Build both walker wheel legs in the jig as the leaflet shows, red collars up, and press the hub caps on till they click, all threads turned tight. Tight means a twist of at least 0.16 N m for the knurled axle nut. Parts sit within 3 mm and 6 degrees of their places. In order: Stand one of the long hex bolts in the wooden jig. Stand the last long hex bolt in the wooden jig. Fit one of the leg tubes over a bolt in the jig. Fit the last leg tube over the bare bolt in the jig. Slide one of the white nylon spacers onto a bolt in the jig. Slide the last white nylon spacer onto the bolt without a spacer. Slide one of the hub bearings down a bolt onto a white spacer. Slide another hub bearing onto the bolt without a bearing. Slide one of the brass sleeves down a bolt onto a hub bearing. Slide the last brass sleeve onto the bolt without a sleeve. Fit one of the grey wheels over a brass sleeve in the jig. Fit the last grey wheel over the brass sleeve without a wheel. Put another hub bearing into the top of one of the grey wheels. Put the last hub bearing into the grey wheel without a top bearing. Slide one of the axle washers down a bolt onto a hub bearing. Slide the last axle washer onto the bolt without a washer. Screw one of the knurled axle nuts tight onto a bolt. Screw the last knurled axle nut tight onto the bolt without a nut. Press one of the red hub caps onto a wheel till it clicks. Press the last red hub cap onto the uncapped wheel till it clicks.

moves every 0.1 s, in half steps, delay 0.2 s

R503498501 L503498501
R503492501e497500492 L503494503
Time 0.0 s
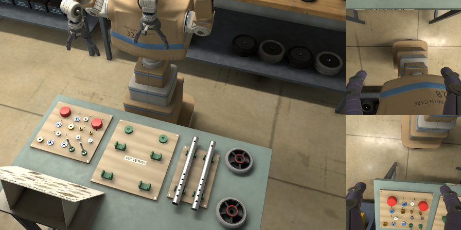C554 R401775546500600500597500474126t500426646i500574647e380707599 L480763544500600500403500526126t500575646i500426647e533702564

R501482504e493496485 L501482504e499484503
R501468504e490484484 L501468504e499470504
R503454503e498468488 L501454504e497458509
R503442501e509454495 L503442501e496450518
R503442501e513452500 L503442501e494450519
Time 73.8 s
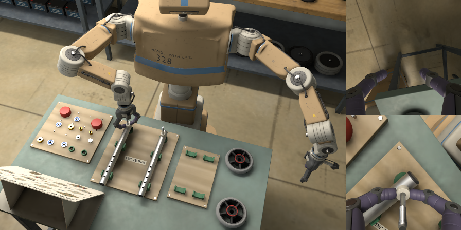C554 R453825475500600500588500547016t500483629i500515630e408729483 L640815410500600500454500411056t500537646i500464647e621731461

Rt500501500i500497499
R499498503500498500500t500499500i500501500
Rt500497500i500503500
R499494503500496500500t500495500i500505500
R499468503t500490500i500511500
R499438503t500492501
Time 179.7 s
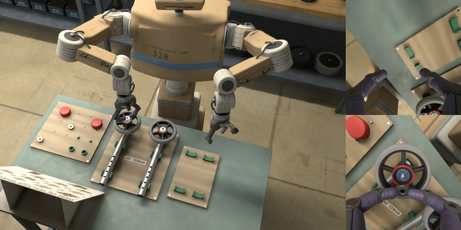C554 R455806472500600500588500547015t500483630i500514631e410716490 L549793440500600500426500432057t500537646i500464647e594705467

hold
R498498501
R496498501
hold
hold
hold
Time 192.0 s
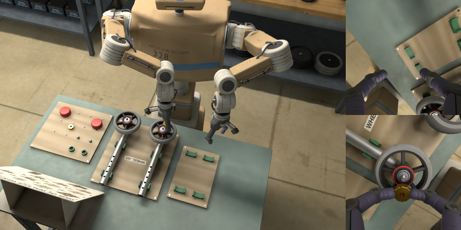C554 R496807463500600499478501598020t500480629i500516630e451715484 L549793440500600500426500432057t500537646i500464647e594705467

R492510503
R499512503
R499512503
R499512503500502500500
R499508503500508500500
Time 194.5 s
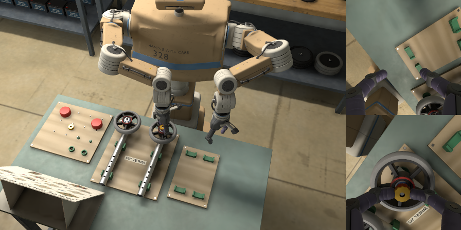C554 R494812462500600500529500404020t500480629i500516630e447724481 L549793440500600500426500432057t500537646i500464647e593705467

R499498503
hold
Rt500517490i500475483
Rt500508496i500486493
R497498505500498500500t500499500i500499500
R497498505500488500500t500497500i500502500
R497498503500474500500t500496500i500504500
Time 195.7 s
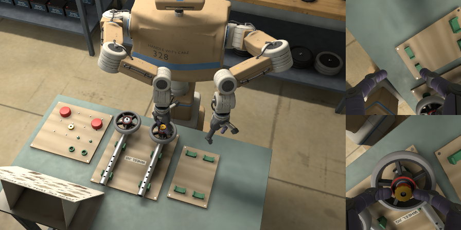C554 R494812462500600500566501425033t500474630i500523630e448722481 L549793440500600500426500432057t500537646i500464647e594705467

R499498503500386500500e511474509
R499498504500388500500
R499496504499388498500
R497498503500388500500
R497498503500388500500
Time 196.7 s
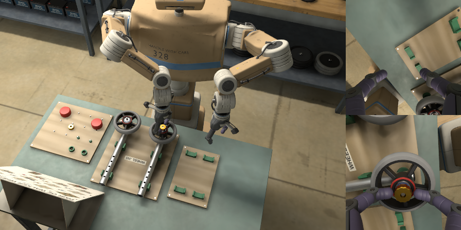C554 R494812462500600500542500591032t500476630i500524630e452711485 L549793440500600500426500432057t500537646i500464647e593705467

R497498503500390500500e497506497
R497498503500388500500e494508496
R497498503499386498500
R498498501499388498500e500500500
R498496501500388500500e499504498
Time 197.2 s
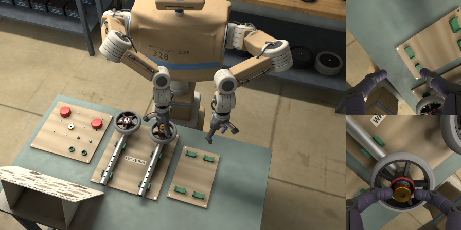C554 R494812462500600500446500584032t500476630i500524630e452712485 L549793440500600500426500432057t500537646i500464647e594705467

R498496501500386500500
R499498503500386500500e500502500
R499498503498388501500e499504498
R497498503500388500500e499504498
R499498503500386500500e499504498
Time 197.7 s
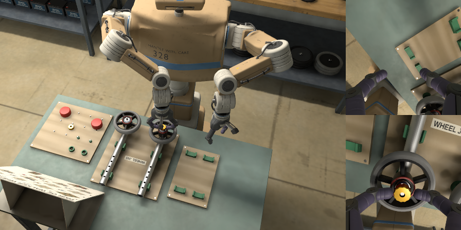C554 R494812462500600500400500500032t500476630i500524630e452711486 L549793440500600500426500432057t500537646i500464647e594705467

R499498503500388500500
R498496501499388498500
R499496503500388500500
R499498503500416500500
R499498503500456500500
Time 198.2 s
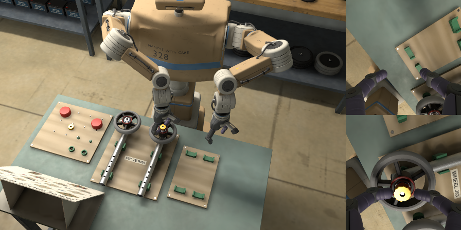C554 R493812462500600500446500416032t500476630i500524630e453710486 L549793440500600500426500432057t500537646i500464647e593705467

hold
hold
Ri500499500
Rt500504500i500495500
hold
Rt500504500i500495500
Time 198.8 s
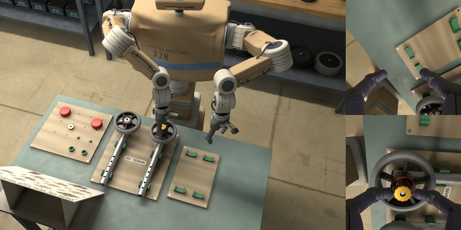C554 R493812462500600501472500404032t500476630i500524630e455708488 L549793440500600500426500432057t500537646i500464647e593705467

Rt500503500i500495500
Rt500502499i500494498
Rt500508495i500484491
Rt500515491i500476484
Rt500516490i500475483
R499496503500528500500t500518490i500473483
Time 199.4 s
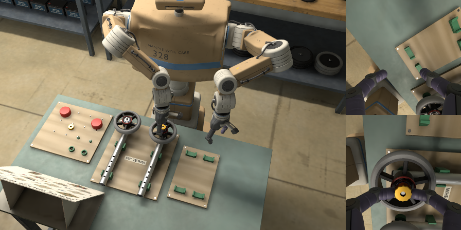C554 R494812462500600500472500404022t500479630i500518630e455708488 L549793440500600500426500432057t500537646i500464647e593705467

R499496503500572500500
R501496504499604498500i500473482
R499498504500614500500
R497498505500618500500
R499498504500620500500
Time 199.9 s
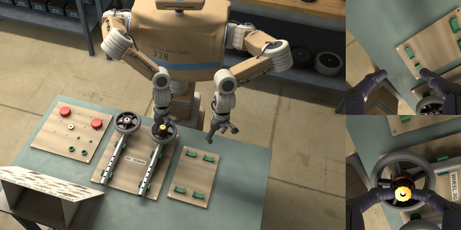C554 R494812462500600500435500424021t500481630i500518631e453710486 L549793440500600500426500432057t500537646i500464647e594705467

R499498503500616500500
R499498503500618500500
R499498504500618500500
R499498504500616500500
R499498503500618500500
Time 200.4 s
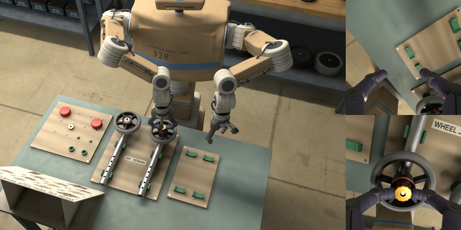C554 R494812462500600500402500519021t500481630i500518631e449717483 L549793440500600500426500432057t500537646i500464647e594705467

R499498503500618500500
R499498504500614500500e501510497
R499498504500618500500e504498501
R499498503498618501500e503496501
R499498503500616500500e504500501
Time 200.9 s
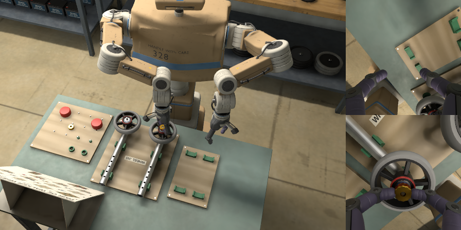C554 R494812462500600500466500594021t500481630i500518631e447723481 L549793440500600500426500432057t500537646i500464647e594705467

R499498503500614500500
R499498503500616500500e506502500
R499498503500620500500e504500501
R499498503500618500500e504498501
R499498503500618500500e504500501
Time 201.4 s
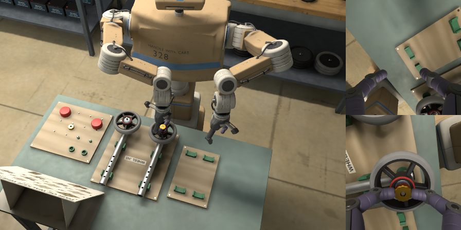C554 R494812462500600500563500577021t500481630i500518631e448723481 L549793440500600500426500432057t500537646i500464647e593705467

R499498503500620500500e502504499
R499498503500618500500e502504499
R499498503500618500500e502504499
R499498503500614500500e500500500
R499498503500616500500
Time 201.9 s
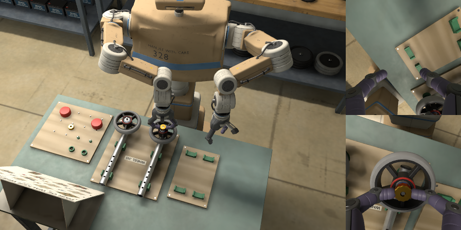C554 R494812462500600500599500483021t500481630i500518631e448722481 L549793440500600500426500432057t500537646i500464647e594705467

R496498501500618500500e497512497
R496498501500618500500e497504499
R496498501500588500500
R499498503500544500500
hold
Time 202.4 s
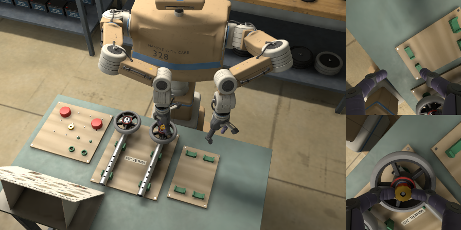C554 R494812462500600501537501407021t500481630i500518631e448723481 L549793440500600500426500432057t500537646i500464647e594705467

hold
Rt500517490i500474482
Rt500508496i500486493
R497498503500494500500t500499500i500499500
R497498505500482500500t500497500i500502500
R499498504500464500500t500495500i500505500
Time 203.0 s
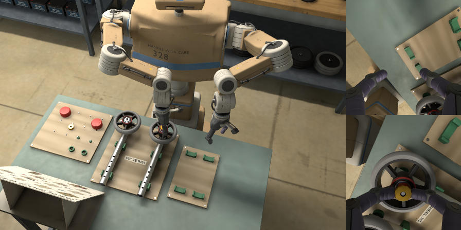C554 R494812462500600501518501402021t500481630i500518631e448724481 L549793440500600500426500432057t500537646i500464647e594705467

R499498503500432500500t500496500
R499498503500404500500e509474508
R499498504499390498500t500499500i500502500
R499496504499388498500t500501500
R499496503500386500500t500501500
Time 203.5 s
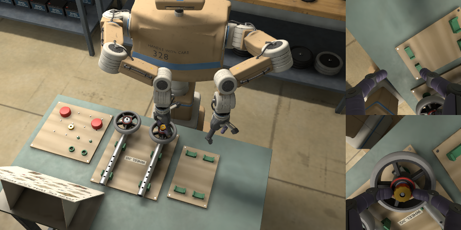C554 R494813462500600501560501420031t500475630i500522631e449721482 L549793440500600500426500432057t500537646i500464647e594705467

R497498503500386500500
R497498503500386500500e514476510
R497498505500386500500
R499496504500386500500
R497496505499386498500e506490504
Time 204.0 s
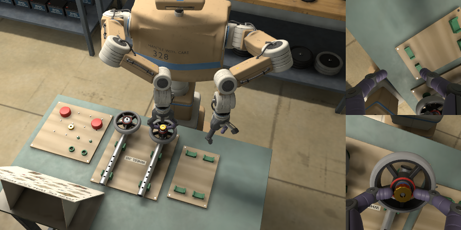C554 R494813462500600500600500507031t500476630i500523631e451715484 L549793440500600500426500432057t500537646i500464647e594705467

R496496501499386498500e497502499
R496498501500386500500
R497498503500386500500e502502499
R499498504498384501500e497502499
R497498503499386498500
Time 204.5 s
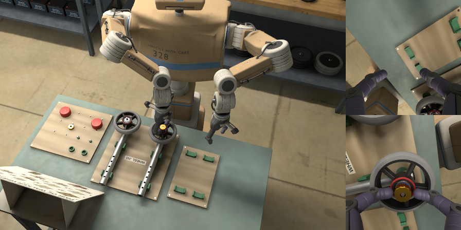C554 R494813462500600500547500588031t500476630i500523631e453712485 L549793440500600500426500432057t500537646i500464647e593705467

R497498503500386500500e499504498
R497496503500386500500
R499498503500384500500e499504498
R498498501500382500500e497506497
R498498501499386498500
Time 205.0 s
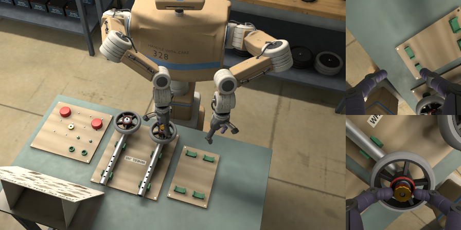C554 R494812462500600500450500587031t500476630i500523631e452711485 L549793440500600500426500432057t500537646i500464647e593705467

R498498501497388499500e500502500
R499498503498388501500e497504499
R497498503500384500500e499506498
R499496503500384500500e502502499
R499498503500386500500e502504499
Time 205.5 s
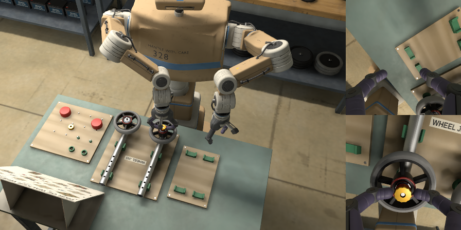C554 R494813462500600500400500503031t500476630i500523631e452712485 L549793440500600500426500432057t500537646i500464647e593705467

R499498503500386500500
R499498503500388500500e510492505
R498496501500392500500
R499496503500430500500
hold
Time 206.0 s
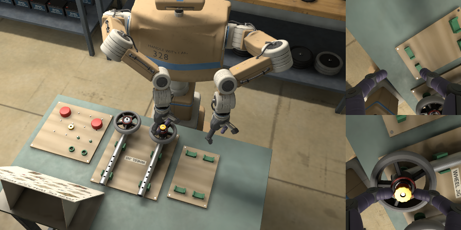C554 R494813462500600500445500416031t500476630i500523631e453711486 L549793440500600500426500432057t500537646i500464647e594705467

R499498503
hold
Rt500505500i500495500
hold
Ri500495500
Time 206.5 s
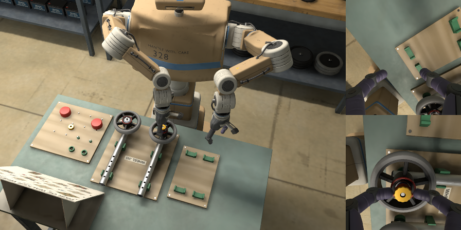C554 R494813462500600500473500404031t500476630i500523631e455709487 L549793440500600500426500432057t500537646i500464647e593705467

Rt500498500i500499500
Rt500505497i500489494
Rt500512493i500479488
R499498503499508498500t500518490i500473482
R499496503499546498500i500475483
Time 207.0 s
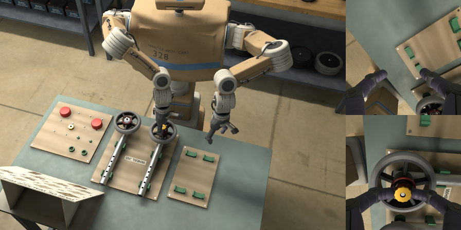C554 R494813462500600500473500404023t500479630i500518630e455709487 L549793440500600500426500432057t500537646i500464647e593705467

R497496503500588500500t500518490i500474483
R497496503500612500500
R497496503500618500500
R499498503500618500500i500473482
R499498503500618500500
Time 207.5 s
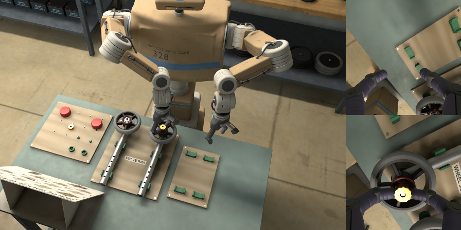C554 R494813462500600500422501437021t500480630i500518630e452712485 L549793440500600500426500432057t500537646i500464647e594705467

R499498503500616500500
R497498505500618500500
R499498504500618500500
R499498504500618500500
R499498504500616500500e501518496
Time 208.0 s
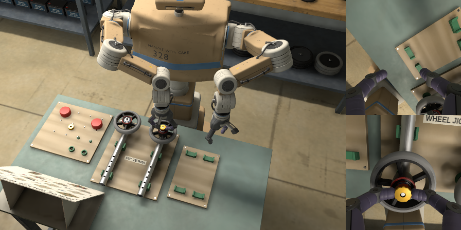C554 R494813462501600500407501536021t500480630i500518630e448719482 L549793440500600500426500432057t500537646i500464647e594705467

R499498504500618500500e504506499
R499498503500618500500e509498501
R499498503500618500500
R499498503500616500500e502504499
R499498503500616500500e506502500
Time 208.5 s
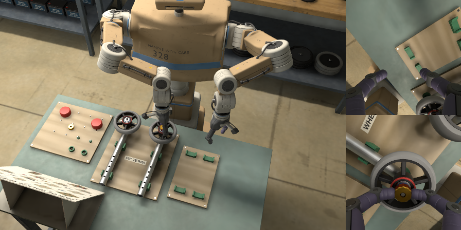C554 R494813462500600499485501599021t500480630i500518630e447722481 L549793440500600500426500432057t500537646i500464647e594705467

R499498503500616500500e509498501
R501498502500618500500e504500501
R501498502500620500500e504500501
R499498503500618500500e500500500
R499498503499616498500e497504499
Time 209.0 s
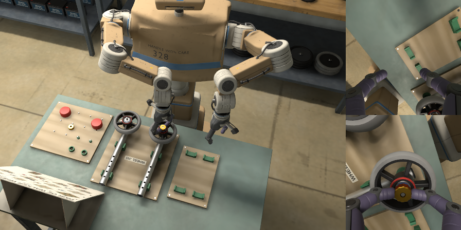C554 R494813462499600500577501564021t500480630i500518630e448722481 L549793440500600500426500432057t500537646i500464647e593705467

R499498503499618498500e497504499
R499498503500620500500e499508498
R498498501500618500500e500500500
R498498501499618498500
R498498501499618498500e497504499
